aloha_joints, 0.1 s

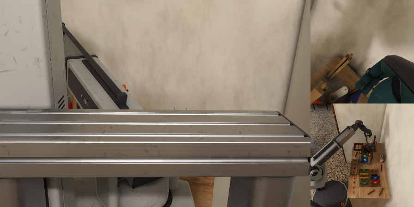R joints -31 107 194 -23 -79 36, 711 330 1184, -2 -3 -100, 99 -12 -2, 24, tips 15 28 122, 23 67 123, 6 67 123, -9 32 78, -18 32 70. Torso joints 693. Base. Camera -527 5 1492, 94 -6 -33, -5 -100 3
[-0.539, 1.863, 0.194, -0.394, -1.373, 0.629, 0.26, 0.015, 0.028, 0.122, 0.023, 0.067, 0.123, 0.006, 0.067, 0.123, -0.009, 0.032, 0.078, -0.018, 0.032, 0.070, 0.693, 0.000, 0.000, 0.000]

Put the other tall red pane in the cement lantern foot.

[-0.488, 1.882, 0.190, -0.438, -1.423, 0.702, 0.27, 0.015, 0.028, 0.122, 0.023, 0.067, 0.123, 0.006, 0.067, 0.123, -0.009, 0.032, 0.077, -0.018, 0.032, 0.070, 0.693, 0.000, 0.000, 0.000]
